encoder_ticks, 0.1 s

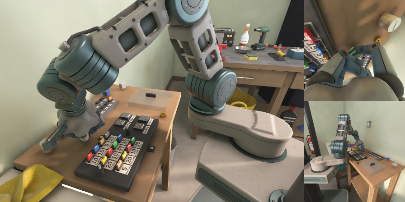R joints -17 -62 26 102 43 46 63, 464 369 42, 45 -15 -88, 83 -28 48, 0, tips 0 20 131, 21 0 156, 0 -19 97, -20 0 156. Torso joints 528. Base. Camera 20 482 387, 63 -60 -50, -69 -72 -2
1860,1346,2347,3210,2540,2575,2770,0,0,20,131,21,0,156,0,-19,97,-20,0,156,528,0,0,2048

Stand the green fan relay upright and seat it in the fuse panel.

1893,1428,2343,3112,2385,2714,2864,0,0,26,125,4,0,147,0,-23,98,-3,0,147,528,0,0,2048
